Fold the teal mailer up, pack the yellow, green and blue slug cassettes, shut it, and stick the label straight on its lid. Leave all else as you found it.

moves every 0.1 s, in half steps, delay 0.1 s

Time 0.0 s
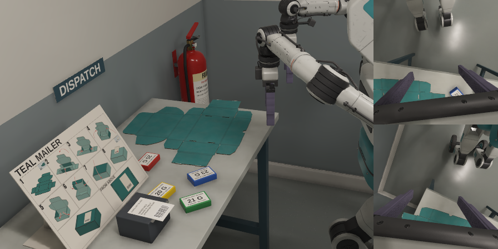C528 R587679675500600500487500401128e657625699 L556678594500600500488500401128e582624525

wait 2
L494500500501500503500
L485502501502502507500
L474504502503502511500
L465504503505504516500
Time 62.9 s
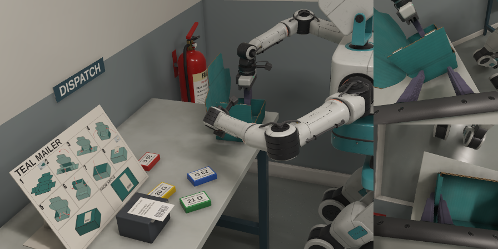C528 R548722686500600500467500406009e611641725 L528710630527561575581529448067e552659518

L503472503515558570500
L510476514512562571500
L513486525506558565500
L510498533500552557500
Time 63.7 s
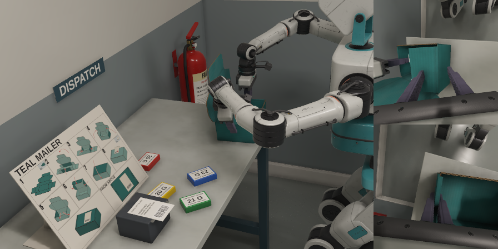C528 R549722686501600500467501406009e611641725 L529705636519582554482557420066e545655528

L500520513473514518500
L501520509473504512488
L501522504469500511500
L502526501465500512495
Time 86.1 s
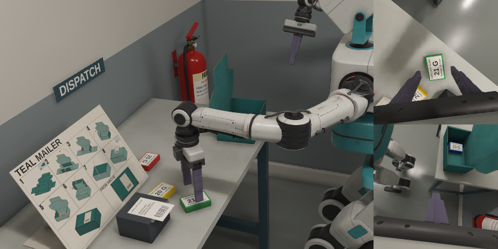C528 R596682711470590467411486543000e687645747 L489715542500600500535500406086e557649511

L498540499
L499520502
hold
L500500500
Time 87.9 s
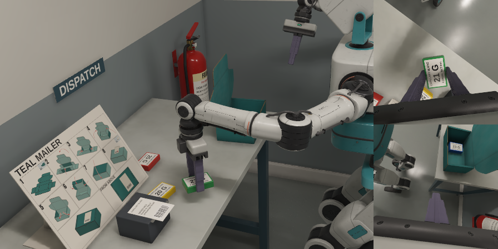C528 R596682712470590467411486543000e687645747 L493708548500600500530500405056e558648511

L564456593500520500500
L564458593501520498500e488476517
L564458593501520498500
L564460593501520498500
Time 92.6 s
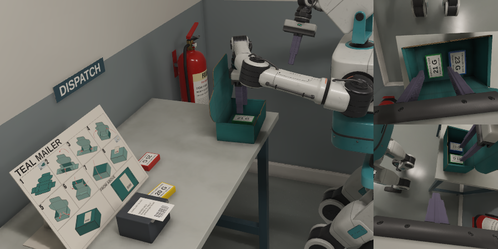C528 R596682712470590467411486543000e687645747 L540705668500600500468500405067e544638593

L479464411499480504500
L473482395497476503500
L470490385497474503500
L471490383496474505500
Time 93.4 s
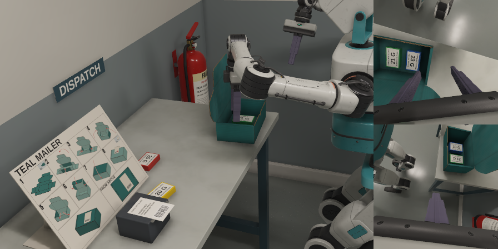C528 R596682712470590467411486543000e687645747 L529693625493600497501497400086e541631552

L470490385497474503500e529508406
L468492386496474505500e530518413
L459496394496472505500e530518428
L446502407496470505500
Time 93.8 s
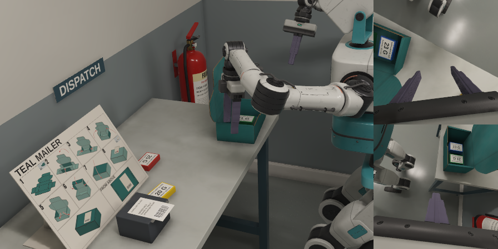C528 R596682712470590467411486543000e687645747 L522691599490599494521496402086e547633531

L427512421496468507500
L411520437498468508500
L400526446498466508500
L394528451495464509500
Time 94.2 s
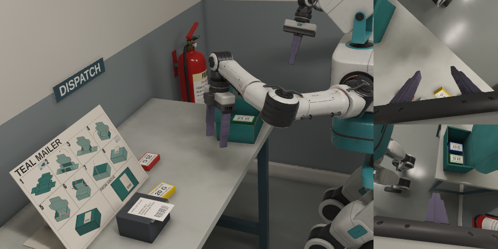C528 R596682712470590467411486543000e687645747 L507693581488599490544496410086e551638522

L393528454495464509500
L393528454497464510500e480502536
L391530454497466510500e477504545
L395528455497466510500e474508555
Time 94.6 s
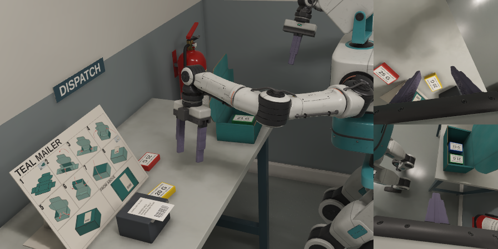C528 R596682712470590467411486543000e687645747 L484700570487598484567497426086e547639528

L413524463497472510500
L435516474498480508500
L464508488500490506500
L485502499
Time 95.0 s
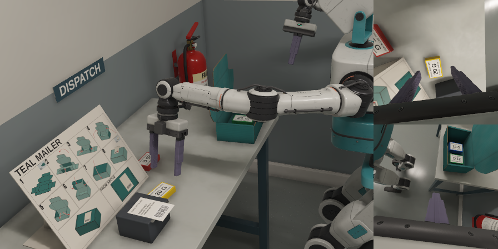C528 R596682712470590467411486543000e687645747 L466705561486597479582499442086e541641540

L497500503499500502500
hold
hold
hold
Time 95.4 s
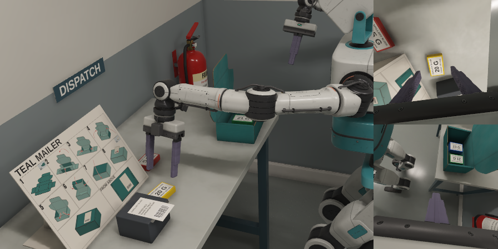C528 R596682712470590467411486543000e687645747 L464705561485597479582500443086e541642541

hold
L496522494
L492546487
L490564480
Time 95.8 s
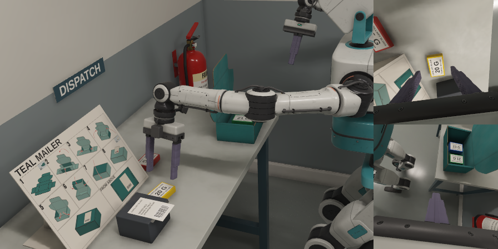C528 R597682712470590467411486543000e687645747 L463708560485597479582500443086e541642541

L489568482
L490558486
L494540492
L497520497
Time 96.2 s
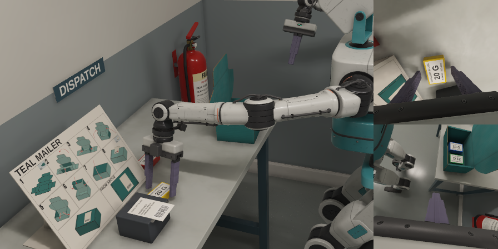C528 R596682712470590467411486543000e687645747 L461722556485597479582500443086e540649541

hold
hold
L500498500500500500466
hold
hold
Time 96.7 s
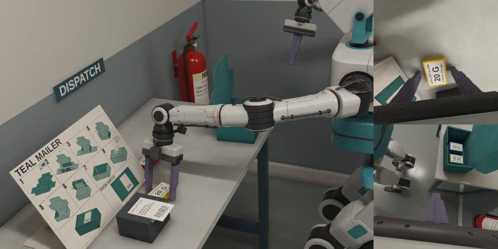C528 R596682712470590467411486543000e687645747 L461723556485597479582500443086e540650541

hold
hold
hold
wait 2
L502468501
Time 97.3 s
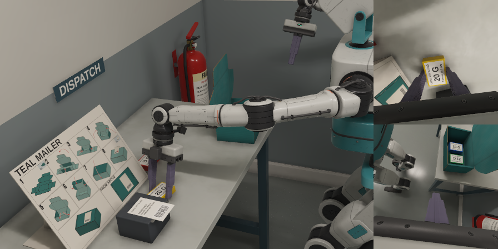C528 R596682712470590467411486543000e687645747 L461723556485597479582500443056e540650541

L507436504
L530422516500510500500
L560428530500520500500
L587442543500528500500
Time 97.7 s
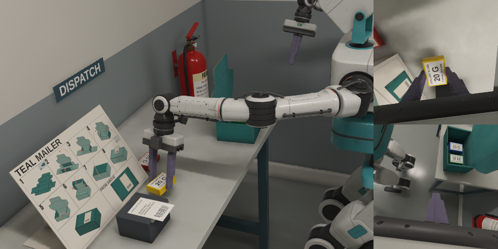C528 R596682712470590467411486543000e687645747 L464713558485597479581500441056e541645538

L605454553501532498500
L612462558501534498500e534484446
L612462558501536498500e528484461
L612462558501536498500e522488471
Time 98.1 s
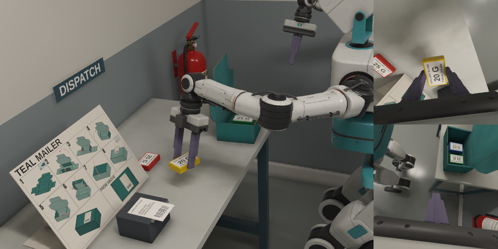C528 R596682712470590467411486543000e687645747 L485702568479596483565501424056e549640524

L609464559501534498500e513490485
L606466562499534496500e508484494
L600470566499536496500
L583480582501534498500
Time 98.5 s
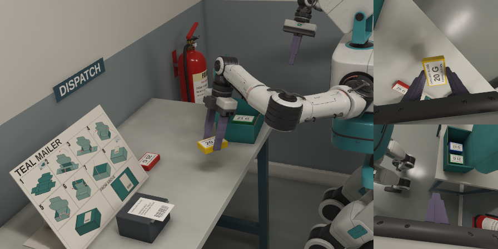C528 R596682711470590467411486543000e687645747 L508694581476596489542500409056e553638520

L564492599501534498500
L547504614501534498500
L535512623501532498500e464474591
L530514628500532500500e467476601
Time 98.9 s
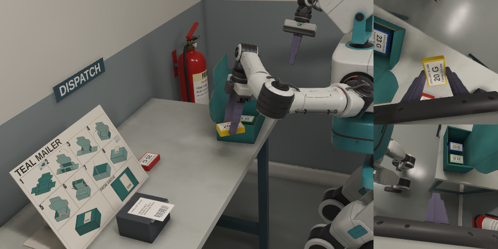C528 R596682712470590467411486543000e687645747 L523692602474596495518500402056e548633531

L530514628502534501500e475484603
L530514628502534501500
L530514628503532499500
L530514628503532499500
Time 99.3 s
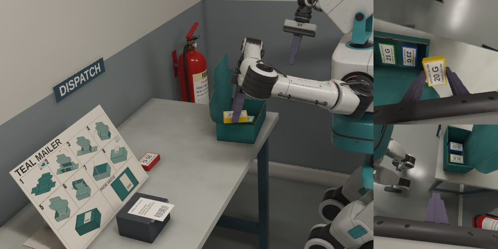C528 R596682712470590467411486543000e687645747 L529695629474597501493499400056e542629554

L527514624502532501500
L523510604502528501500
L519506578502520501500
L510504541502510501500
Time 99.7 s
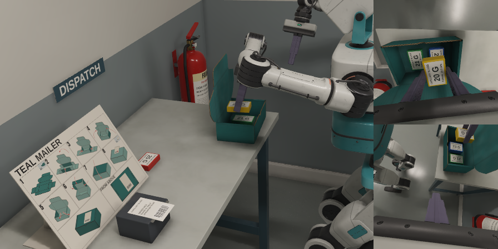C528 R596682712470590467411486543000e687645747 L535698655475597507471499404056e541631576

hold
hold
hold
L500518500e499502502
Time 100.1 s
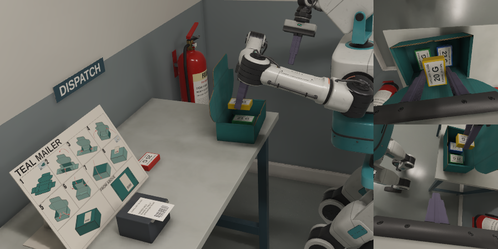C528 R596682711470590467411486543000e687645747 L537699660476597509466500406056e542631580

L500538500e497508501
L500556500
L500562500
L500554500
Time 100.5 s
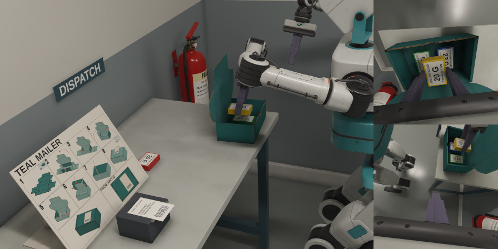C528 R596682712470590467411486543000e687645747 L536707660476597509467500406056e541634581

L501540498
L502524501
L500514500
hold
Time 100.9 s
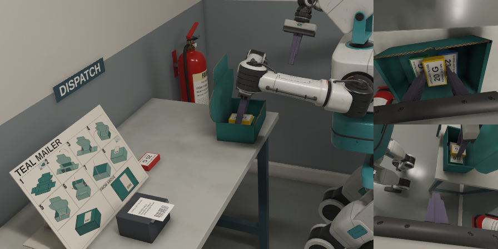C528 R596682712470590467411486543000e687645747 L536716660476597509466500406056e540639582

L500500500500500500511
L500500500
hold
hold
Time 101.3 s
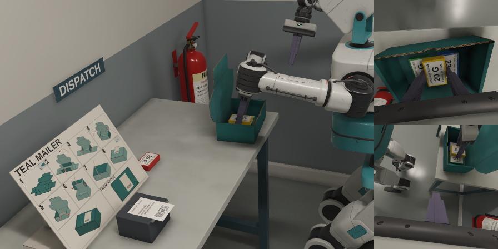C528 R596682712470590467411486543000e687645747 L536717660476597509466500406057e540639582

hold
hold
R482490498489516488540 L500478500
R459478495476534475540 L501452498
R442472491467546466540 L499436496500498500500
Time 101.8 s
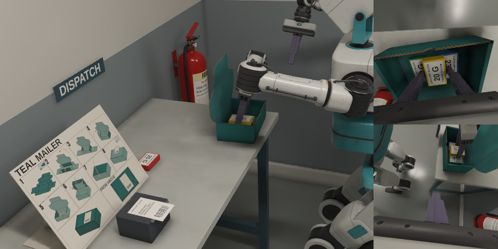C528 R595681712471590466413491548000e685643747 L537715660476597509466500406067e540638581

R434468491460554462540 L500432494503496497478
R429464492459558459540 L495436482508486494500
R427462491459560459540 L494444467511476491500
R427460491459560459540 L493454449518466485500
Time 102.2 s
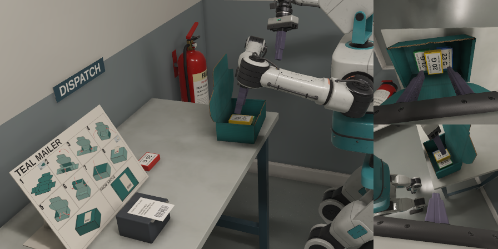C528 R581674710481585450441531574000e667635747 L536701658477597510471504404067e541632577

R427462493461558460535 L493462437521456482500
R434468491464552463500e444482486 L491468430523452480500
R442472491468548464500 L489470429524450478500
R448476491467546460500 L489472429524450478500e516512392
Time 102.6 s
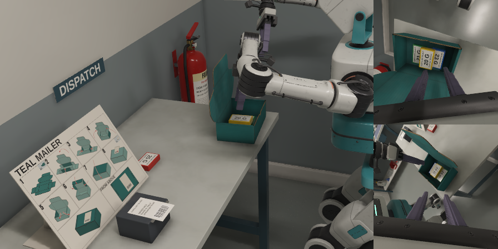C528 R565666708481573434489565575045e652630745 L535692645484597520503521402045e540632557

R449480490465546453500 L487472431524450478500e524514394
R449482490462546448500 L481474435522452478500e529516406
R449484488459546440500 L473476441519452475500e527520425
R450490486455546433500 L464478450513454473500
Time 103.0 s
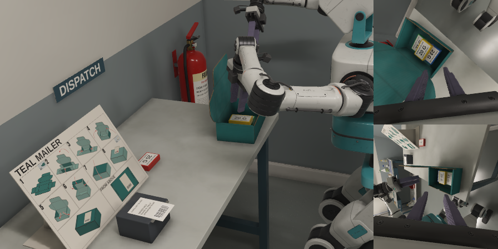C528 R554661705480561423539577551045e640629741 L531685630490594533543534417045e545635534

R449490483453546430500 L452480459507458471500
R452492484455544433500 L440482470504460468500
R458494486456540435500 L433484478501462465500
R458494488457538438500 L430486483499464464500
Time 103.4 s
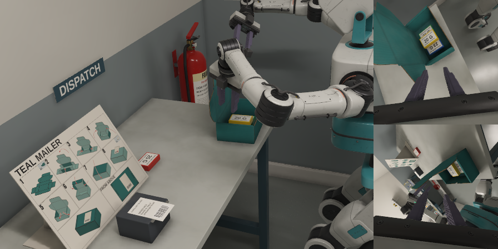C528 R543659702479543412584553506045e628634737 L521681621499592539575526439045e548638527

R458494488460536441500 L429486485499464464500
R465496491466530451500 L439488486499470470500
R475498494474522462500 L455492490501478479500
R488498498486512479500e503496499 L474496496501488490500
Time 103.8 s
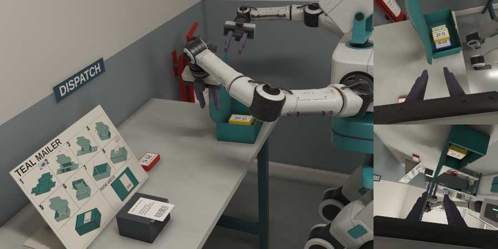C528 R534657699470527408595509472045e625638736 L507678617514591540592503461045e544638535

hold
L500498500499498502500
R500500500 L500498500
hold
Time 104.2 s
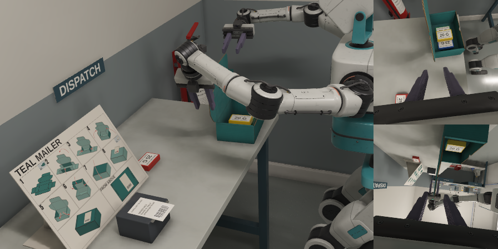C528 R533657699468524408594498466045e625638736 L504677617516590541594499466045e543638537

hold
hold
R494504481 L507508517
R485510462 L513516536
R479514447 L519524550e489496526
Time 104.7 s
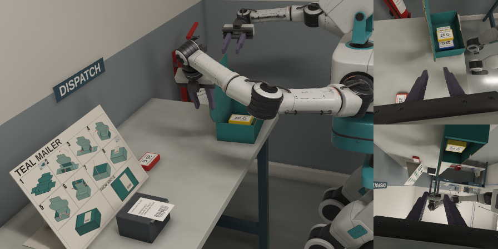C528 R532658697468524408594498467045e625638736 L504678618515590541594499467045e543638537

R478516440 L519526557499500497500e493496527
R480512445 L517522550
R485510462 L513516538
R492506480501502498500 L508508520
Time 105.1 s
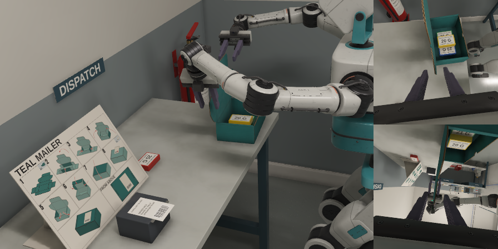C528 R528661685468524408594498467045e623638734 L508683629517590540594498466045e541638543

R498502493
L500500500
R500500500500500500460 L500500500500500500460
R500500500500500500460 L500500500500500500460
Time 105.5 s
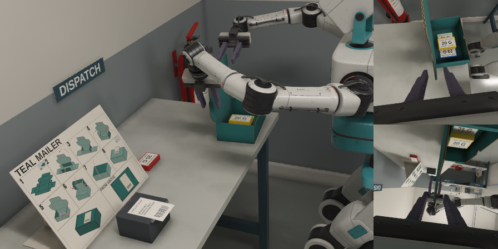C528 R527661682468525409594498466045e623637734 L509684632516590541594498467045e541638544

R500500500500500500460 L500500500500500500460
R500500500500500500460 L500500500500500500463
R499500502500500500480
L500500500
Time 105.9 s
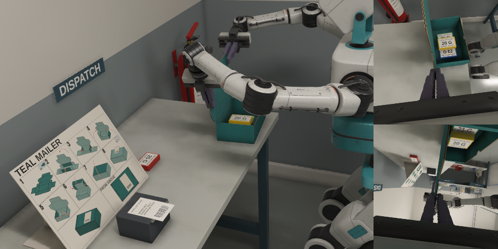C528 R527661682468525409594498466002e623637734 L509684632516590541594498467003e541638544

hold
R502500501
hold
hold
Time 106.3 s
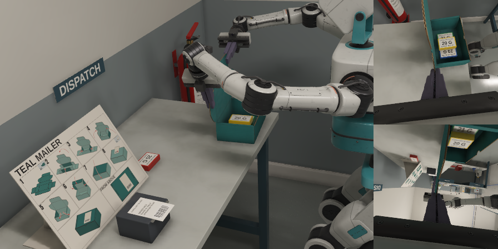C528 R527661683468525409594498466002e623637734 L509684632516590541594498467002e541638544

hold
R507500498506500519500
R514502496514500540500
R521506494522500562500 L500500500500500500500
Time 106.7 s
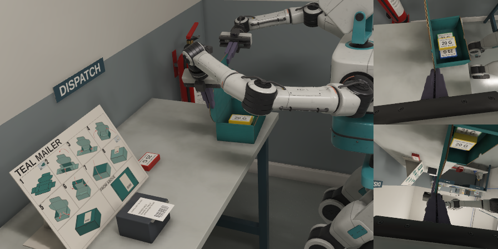C528 R528661682465524410594508466002e624637735 L509684632516590541594498466002e541638544

R526510492527500578500
R526516492532498588500e567536539
R523522493535498593500e561550533
R521528494533498597500e548572526
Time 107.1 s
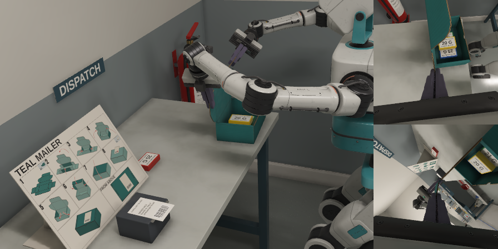C528 R533664680452519414571566474002e638641743 L509684632516590541594499466002e541638544

R516532495533498597500e538582519
R511534499534498595500
R504534499535498593500
R499534502535500592500
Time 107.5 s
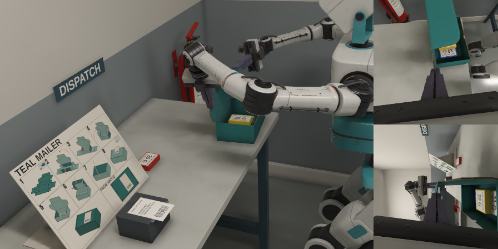C528 R536671679445502417507600497002e647658748 L509684632516590541594499466002e541638544

R494532504533500591500
R488528504533500586500
R486522504528502574528e468550477
R493512502517502545500
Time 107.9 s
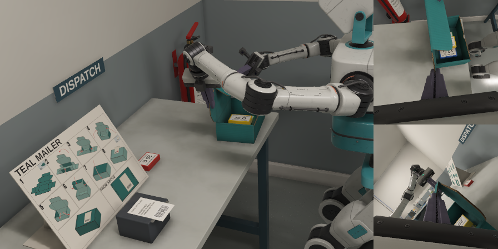C528 R534677680449486415445581519002e644676744 L509684632516590541594499466002e541638544

hold
R500500500
R500502500502500501500
hold
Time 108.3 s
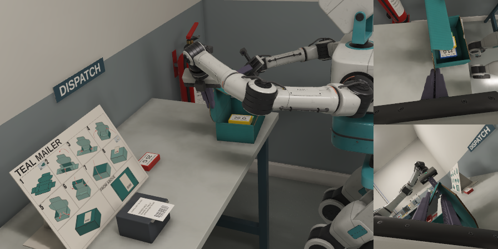C528 R534678680451483415435572523030e641680742 L509684632516590541594499466002e541638544

R500502500499500496500
R503496499492502474500
R508488496483500450500
R512480496476500433500
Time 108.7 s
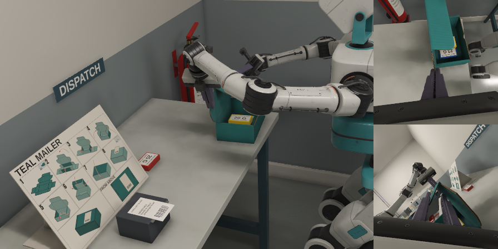C528 R534677680449486415445581520030e643678743 L509684632516590541594499466002e541638544

R509476497474500426500
R507474498474500426500
R505476504476500433500e507432511
R512484529485500457500
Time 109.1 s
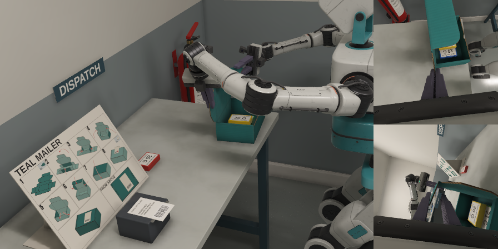C528 R536672679444499417495600501030e647666747 L509684632516590541594499466002e541638544

R521492557494498479515
R524496567501496492500
R521496559507492498500
R514494542520482511500
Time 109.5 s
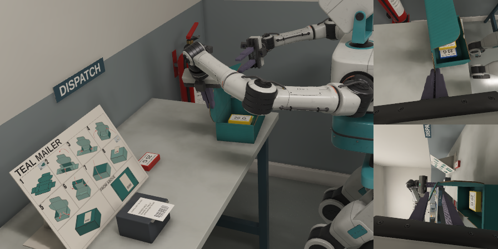C528 R541670691446504416511599498045e652659749 L509684632516590541594498466002e541638544

R507492530536470524500
R501490521555454537500
R498492520569442546500
R494494517567444547500
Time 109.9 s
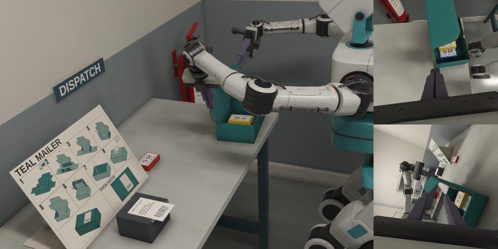C528 R542668698467524409486594530045e641654746 L509684632516590541594498467002e541638544

R493494515562448543500
R493494515558452540500
R491494516560452543500
R487496521565446546500
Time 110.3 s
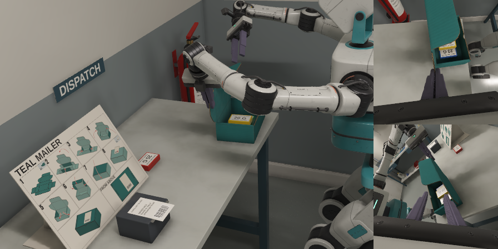C528 R540667702488558419442562553045e620643733 L509684632516590541594498467002e541638544

R482496522569444548500
R482502517560452541500e497448476
R483510513546462532500e515462494
R487522502529474522500
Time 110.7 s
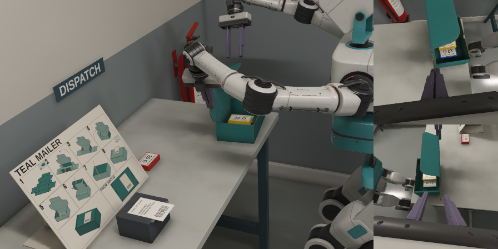C528 R537667706490586449410514542045e614630724 L509684632516590541594499467002e541638544

R490532492517486512500
R491552482
R490566473
R491564476499500502500
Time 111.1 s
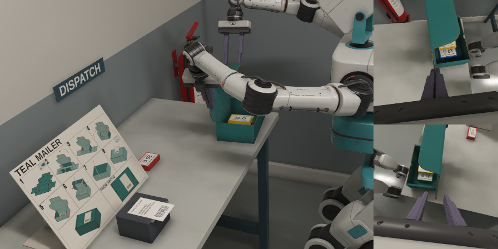C528 R535676704487590458406502534045e616629726 L509684632516590541594498467002e541638544

R494546479499500502460
R497522489500500500460
R499506497500500500460
R500500500
